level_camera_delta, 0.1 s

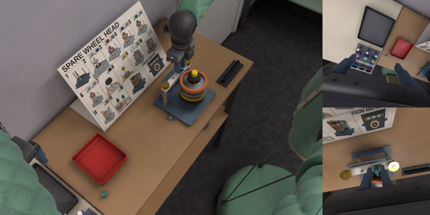R 60 894 745, 1 100 0, 59 -1 81, 23. L -332 718 252, 0 100 0, 47 0 88, 110. Camera 1903, -1 84 54, 100 1 0

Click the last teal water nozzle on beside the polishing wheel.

R499466498500499501500 L500500500500500500500
